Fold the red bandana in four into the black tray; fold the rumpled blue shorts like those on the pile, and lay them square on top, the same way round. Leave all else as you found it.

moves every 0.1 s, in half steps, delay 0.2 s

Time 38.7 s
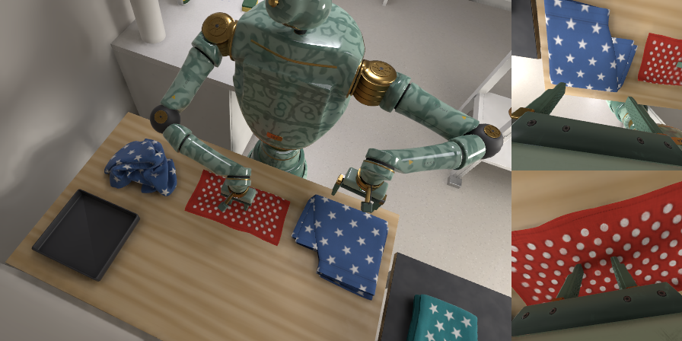C560 R497774367500600500407500536051e439700406 L583721348500600500411500546109e653664366

R499502502500500500494
R499504502500500500490
R502504501500500500493
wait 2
R499504502500500500493
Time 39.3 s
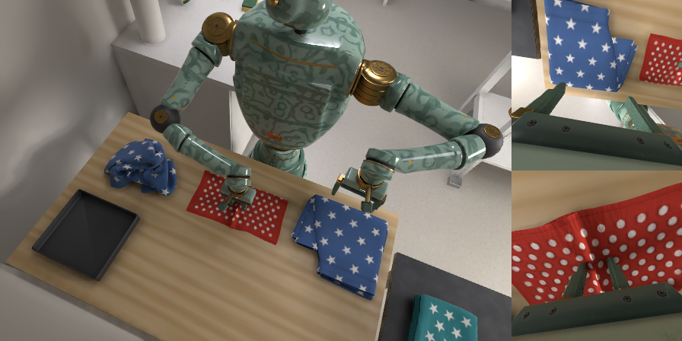C560 R497774367500600500407500536038e439701406 L583720348500600500411500546109e653664366

hold
hold
R499504502500500500493
hold
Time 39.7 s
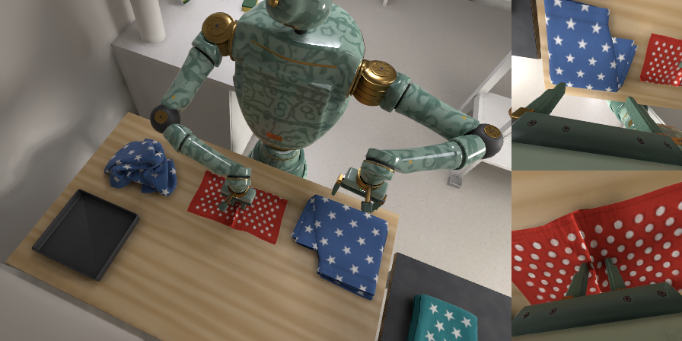C560 R497774367500600500407500536031e439701406 L583721348500600500411500546109e653664366

R499504502500500500493
hold
R500504500500500500492
hold
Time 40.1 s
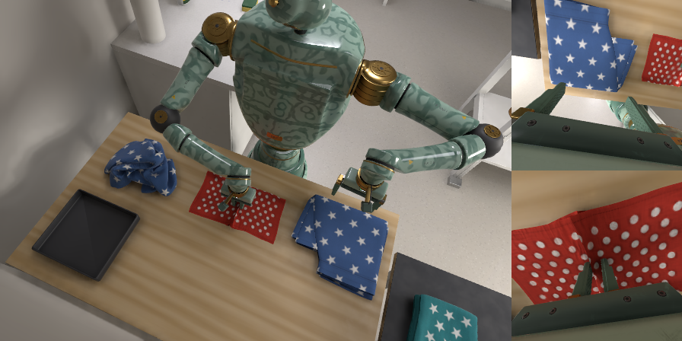C560 R497774367500600500407500536018e439701406 L583721348500600500411500546109e653664366

hold
R500504503500500500495
hold
R499506502
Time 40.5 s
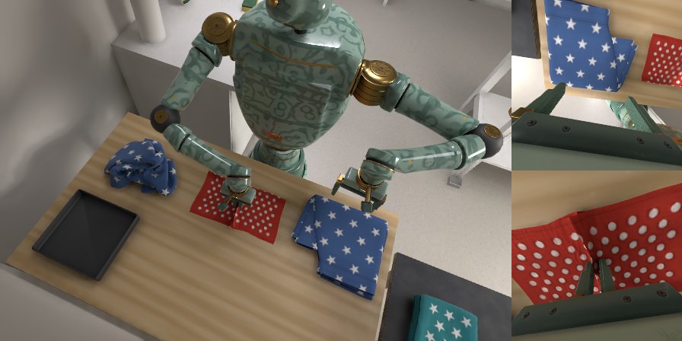C560 R497774367500600500407500536008e439700406 L583720348500600500411500546109e653664366

hold
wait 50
R499490502
R499474502
R500454500
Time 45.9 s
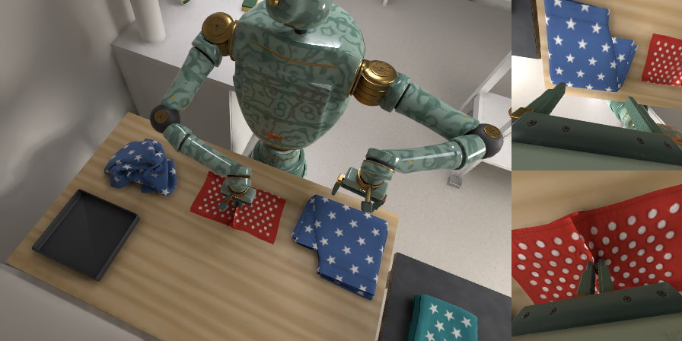C560 R497773367500600500407500536006e438700406 L583721348500600500411500546109e653664366

R500440500500500500495
R500434500500498500500
R499434502500496500500
R499434502502494501500
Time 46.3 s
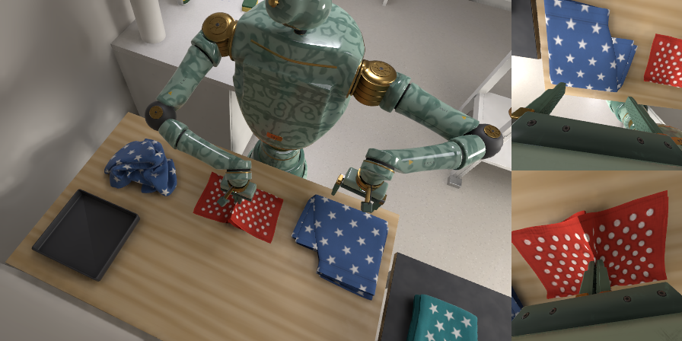C560 R497759367500600500406500535002e436693404 L583720348500600500411500546109e653664366

R497434500502494501500
R498436499500494500500
R496436499500494500500
R496434499500494500500
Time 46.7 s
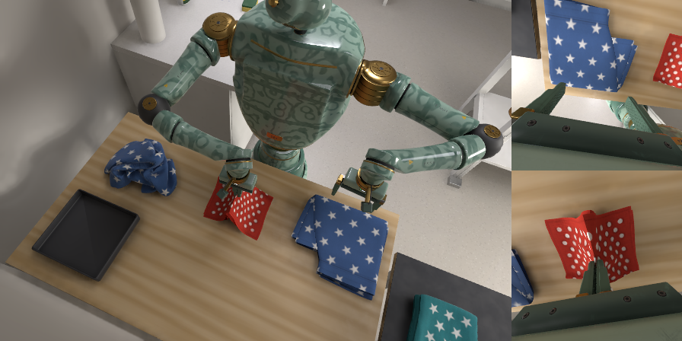C560 R496747367500600500405500531002e433683402 L583721348500600500411500546109e653664366

R494436498500492500500
R490444497502486501500
R485454496500480503500e492478504
R478464493498476503500
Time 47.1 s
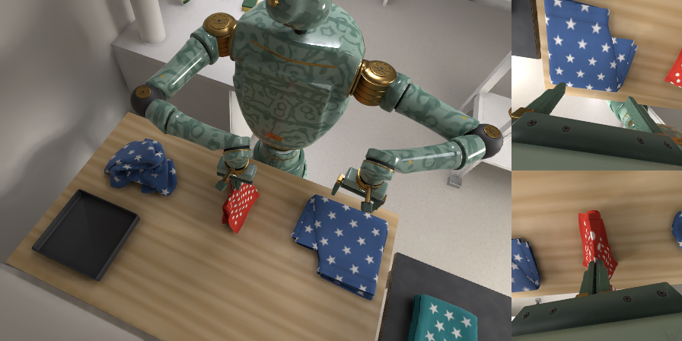C560 R494732366500600500403500522002e431673401 L583721348500600500411500546109e653664366

R470474489495474503500
R461478485495472503500
R452480480495470506500
R446480478495470506500
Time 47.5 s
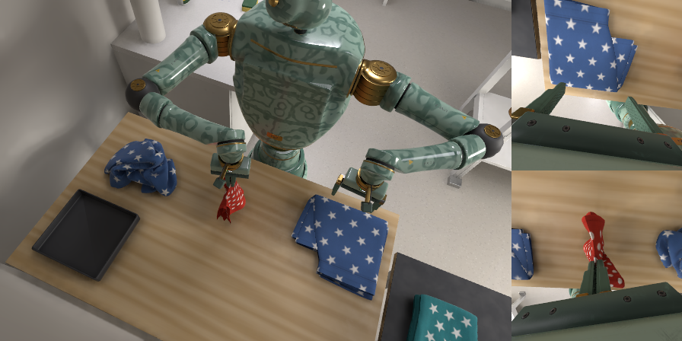C560 R488727364498600496400498505002e428671404 L583721348500600500411500546109e653664366

R441482479495474503500
R439486477495476503500
R439490477496476505500
R440492476496476505500
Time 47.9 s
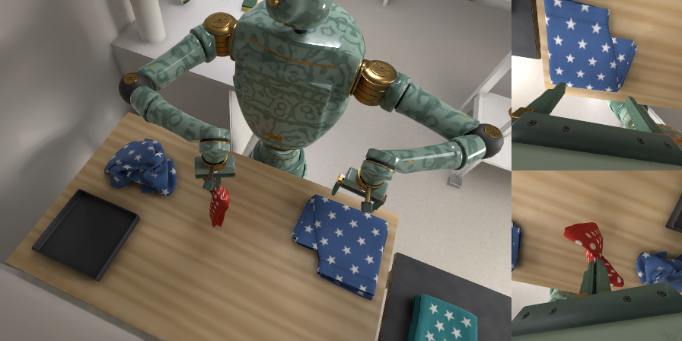C560 R476723359496600492401495485002e423671410 L583721348500600500411500546109e653664366

R442494477496478505500
R445494479496482502500
R452496483496484502500
R464498487498488503500
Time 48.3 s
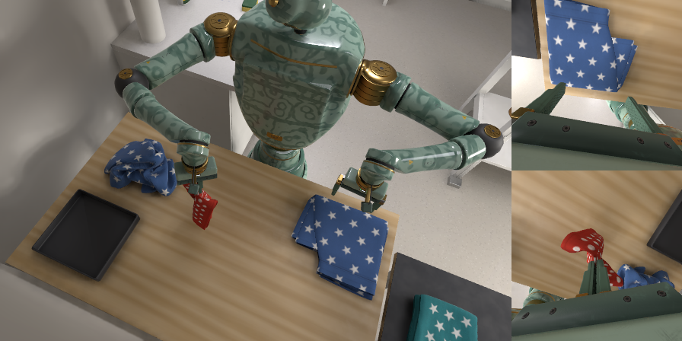C560 R463722354495599489405492469002e419673415 L583721348500600500411500546109e653664366

R476498491499492502500
R488498496499496502500
hold
hold
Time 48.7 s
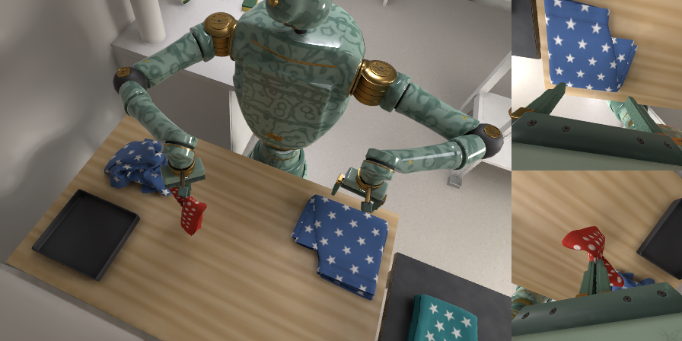C560 R457722352495599487408490463002e417674417 L583721348500600500411500546109e653664366

R502500501
hold
hold
hold
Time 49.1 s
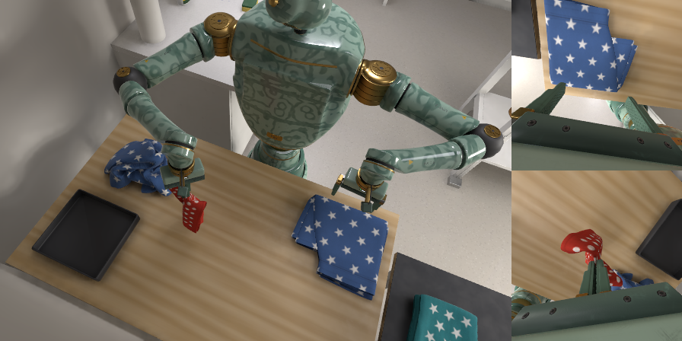C560 R457722352494599487408490463002e418674417 L583721348500600500411500546109e653664366

hold
hold
hold
hold
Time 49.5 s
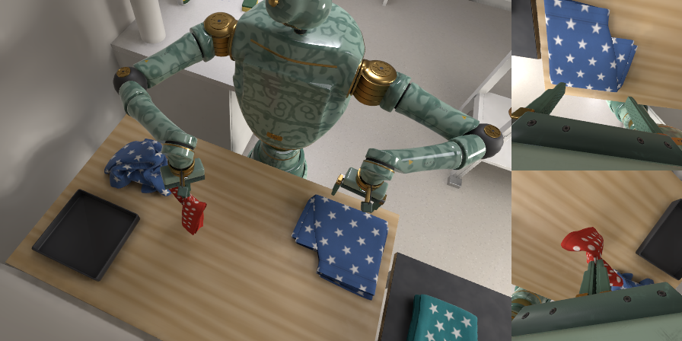C560 R457722352494599487408490463002e418674417 L583721348500600500411500546109e653664366

hold
hold
hold
hold
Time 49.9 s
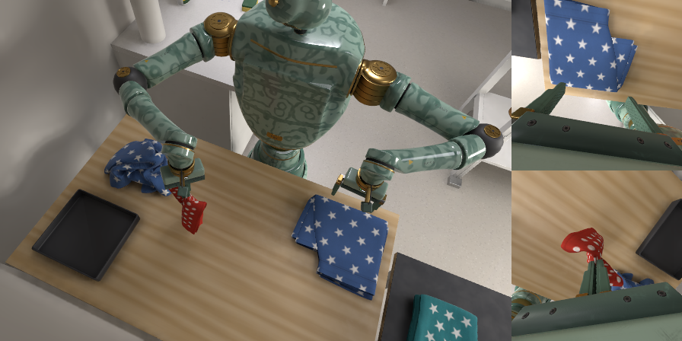C560 R457722352494599487408490463002e418674417 L583721348500600500411500546109e653664366

hold
hold
hold
hold
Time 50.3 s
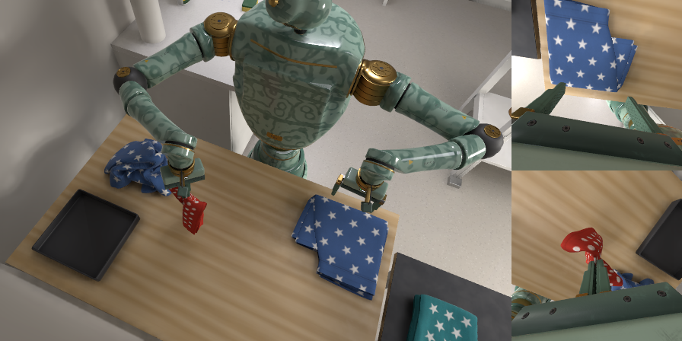C560 R457722352494599487408490463002e418674417 L583721348500600500411500546109e653664366

hold
hold
hold
hold
hold
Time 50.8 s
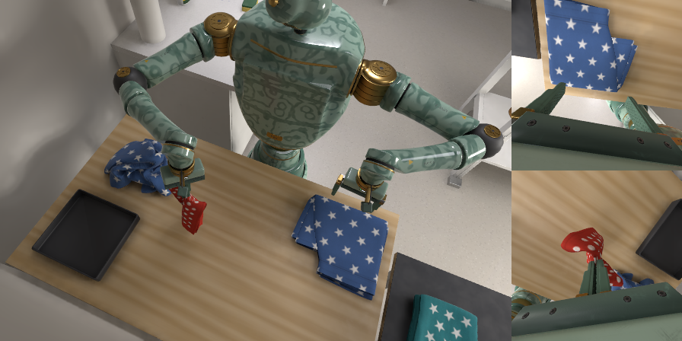C560 R457722352494599487408490463002e418674417 L583721348500600500411500546109e653664366

hold
hold
hold
hold
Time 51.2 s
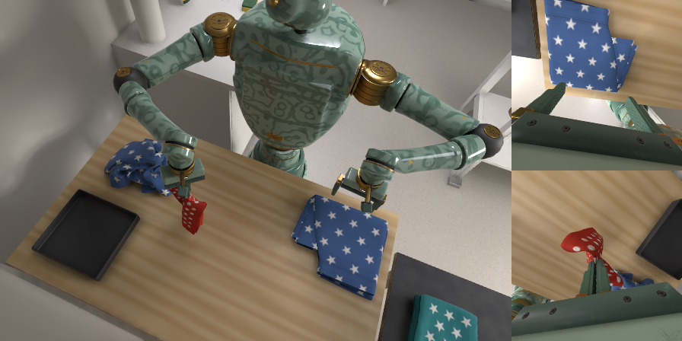C560 R457722352494599487408490463002e418674417 L583721348500600500411500546109e653664366

B500500502
B500499510
B501498524
B502497539
B502496552
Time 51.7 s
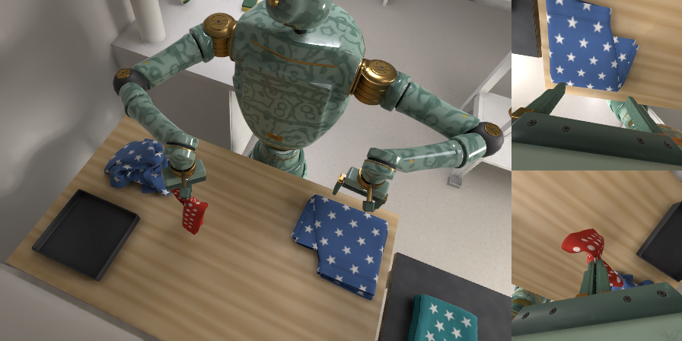C560 R460722349495599487409490460002e418674412 L586720349500600500410500543109e656664370

B502495562
B502494568
B502494570
B503494570
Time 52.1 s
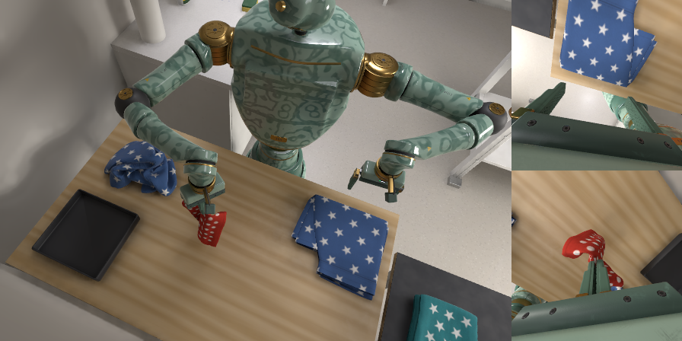C560 R478722336497599486418490444002e425674391 L601721359500600500404500526109e666664392

B503495566
B502496558
B501496546
B501497533
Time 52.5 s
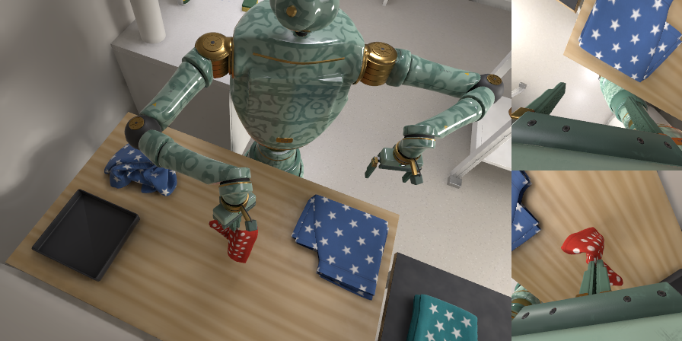C560 R502722324500599486432490428002e437674369 L618721373500600500400500505109e673664417

B501499517
hold
hold
hold
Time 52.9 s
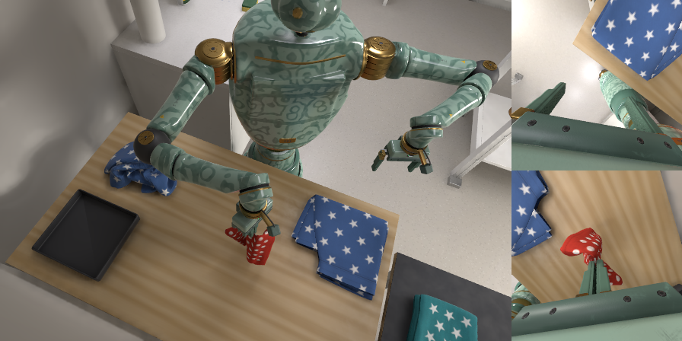C560 R507722322501599486435490425002e442674362 L620721377500600500400500501109e674664426

hold
hold
hold
hold
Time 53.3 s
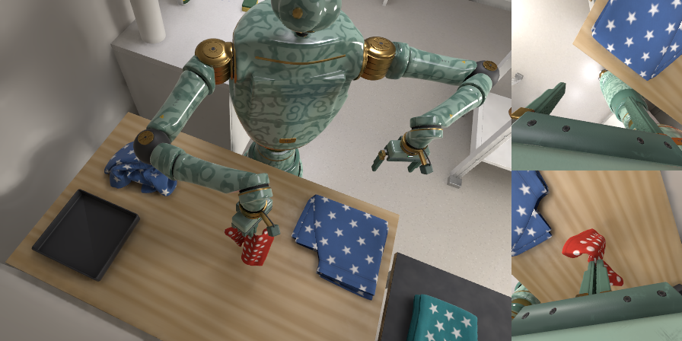C560 R507722322501599486435490425002e442674362 L620721377500600500400500501109e674664425

hold
hold
hold
hold
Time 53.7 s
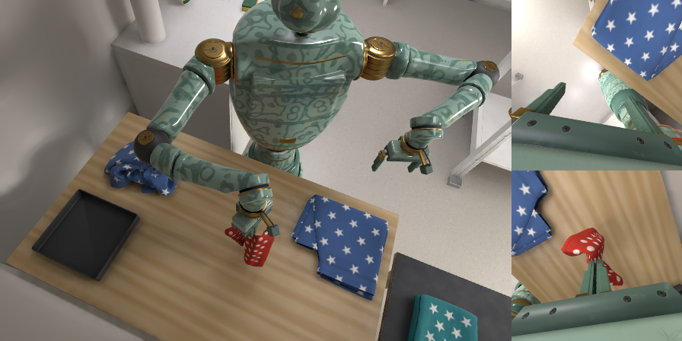C560 R507722323501599486435490425002e442674362 L620721377500600500400500501109e674664425

hold
hold
hold
hold
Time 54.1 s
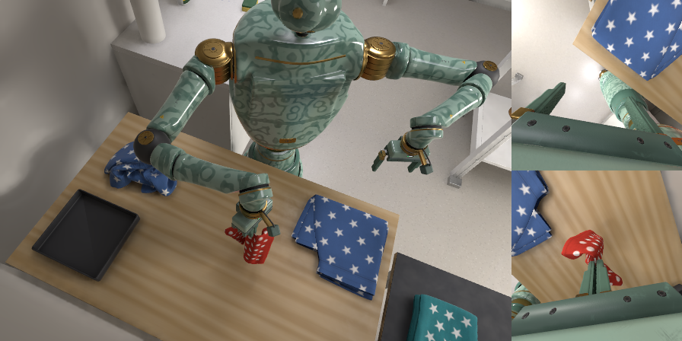C560 R507722323501599486435490425002e442674362 L620721377500600500400500501109e674664425

hold
hold
hold
hold
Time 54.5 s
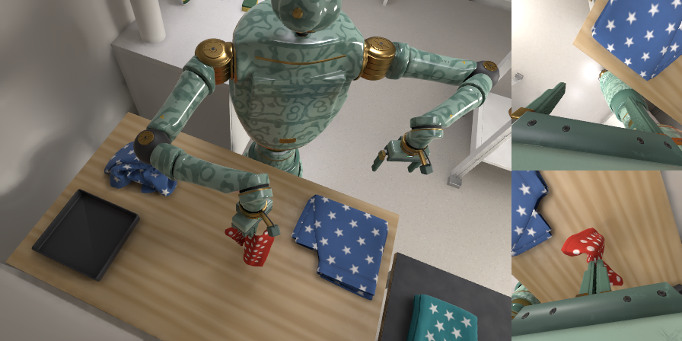C560 R507722323501599486435490425002e442674362 L620721377500600500400500501109e674664425

hold
hold
hold
hold
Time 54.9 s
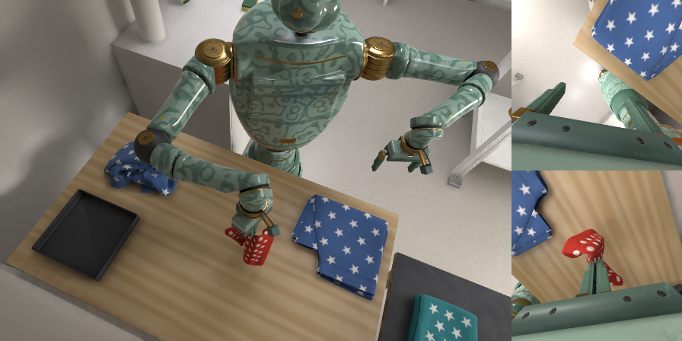C560 R507722323501599486435490425002e442674362 L620721377500600500400500501109e674664425

hold
hold
hold
hold
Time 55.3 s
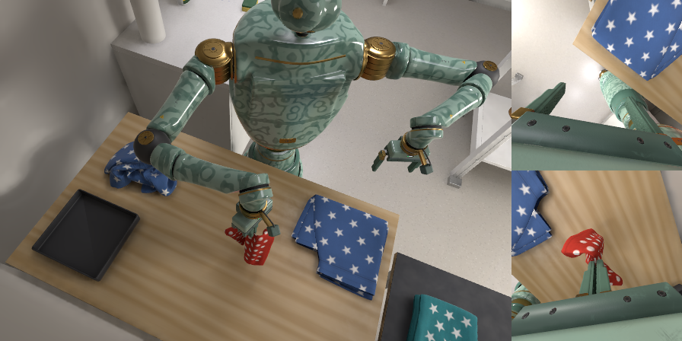C560 R507722323501599486435490425002e442674362 L620721377500600500400500501109e674664425

hold
hold
hold
hold
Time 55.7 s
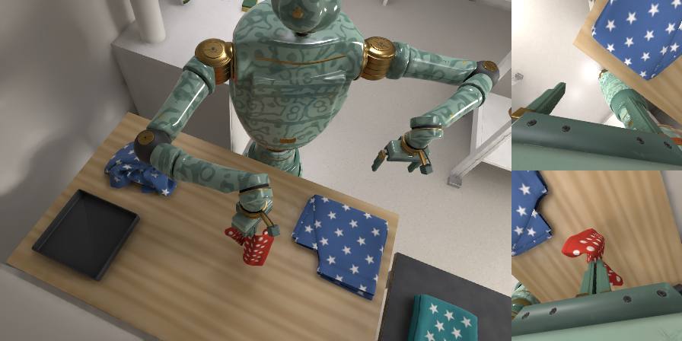C560 R507722323501599486435490425002e442674362 L620721377500600500400500501109e674664425

hold
hold
hold
hold
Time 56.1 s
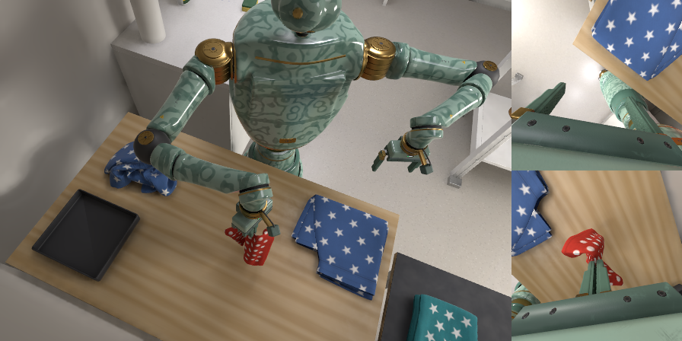C560 R507722323501599486435490425002e442674362 L620721377500600500400500501109e674664425

hold
hold
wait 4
R497500495500508500500
R493502489498516499500
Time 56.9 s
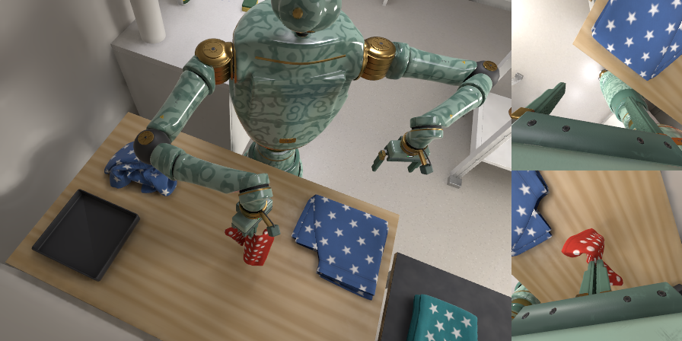C560 R506722322501599486434490425002e442674362 L620721377500600500400500501109e674664425

R490502484500524497500
R486504482500530497500
R485506480498532499500
R484508482498534499500
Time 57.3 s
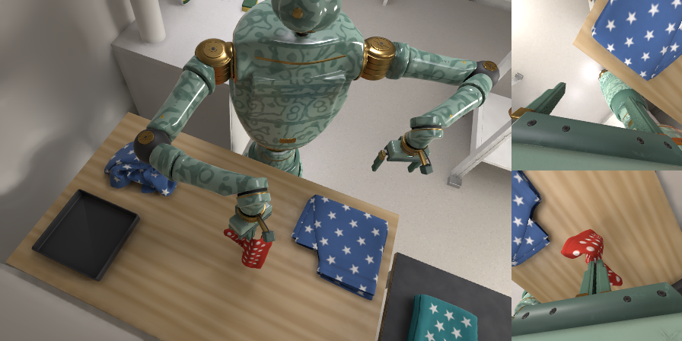C560 R504723319500599486423491437002e442674362 L620721377500600500400500501109e674664425

R482508484500534497500
R481510485500532497500
R480510487500532497500
R480512490500534497500
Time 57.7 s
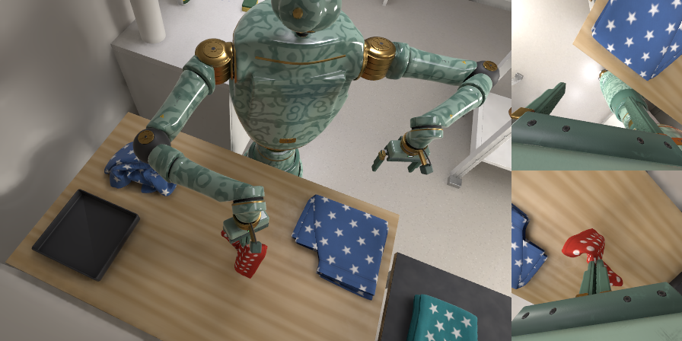C560 R501725315498599486409492458002e441673362 L620721377500600500400500501109e674664425

R481512492498534499500
R481514492498532499500
R481512492500532497500
R479514494500532497500
